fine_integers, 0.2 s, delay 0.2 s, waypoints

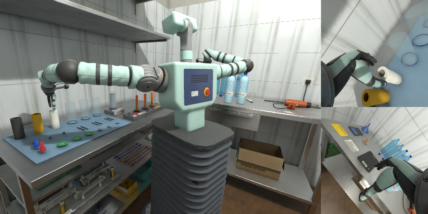R 269 -504 314, 0 -1 -100, 50 -87 1, 81, tips 13 -10 103, 18 89 104, 3 90 105. L 528 577 141, 0 0 -100, -100 -8 0, 56, tips 13 -4 105, 20 -73 106, 6 -74 106. Base. Camera -540 632 393, 75 -61 -26, -62 -78 3
26945,-50443,31403,30285,8113,46,8060,1262,-1035,10330,1782,8899,10428,340,8963,10528,52794,57737,14102,-23112,21260,1,5641,1268,-441,10473,2000,-7327,10559,563,-7358,10550,0,0,0

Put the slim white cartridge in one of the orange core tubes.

26934,-50491,31385,30311,8182,48,8060,1258,-1031,10331,1785,8896,10429,337,8961,10529,52794,57737,11602,-23042,21345,-11,5613,1276,-452,10475,1997,-7339,10557,554,-7283,10548,6,-26,-4
